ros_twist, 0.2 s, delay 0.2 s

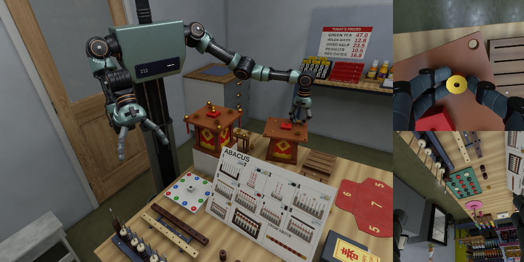R 541 -238 398, 56 0 -83, 0 100 0, 126, tips 0 -75 146, 12 74 147, -12 74 147. L 509 602 195, 0 0 -100, 97 23 0, 18, tips 0 18 145, 12 -17 146, -12 -17 147. Base. Camera 1142 -350 795, -76 39 -52, 50 86 -8

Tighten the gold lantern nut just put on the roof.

right_twist: {linear: {x: 0.000, y: 0.000, z: 0.000}, angular: {x: 0.00, y: 0.00, z: 0.00}}
right_gripper: {position: 0.126}
right_thumb: {thumb_x: 0.000, thumb_y: 0.000, thumb_z: 0.000}
right_index: {index_x: 0.000, index_y: 0.000, index_z: 0.000}
right_middle: {middle_x: 0.000, middle_y: 0.000, middle_z: 0.000}
left_twist: {linear: {x: -0.002, y: -0.003, z: -0.001}, angular: {x: -0.01, y: 0.01, z: -2.00}}
left_gripper: {position: 0.001}
left_thumb: {thumb_x: 0.000, thumb_y: 0.000, thumb_z: 0.000}
left_index: {index_x: 0.000, index_y: 0.008, index_z: 0.000}
left_middle: {middle_x: 0.000, middle_y: 0.005, middle_z: 0.001}
cmd_vel: {linear: {x: 0.000, y: 0.000}, angular: {z: 0.00}}
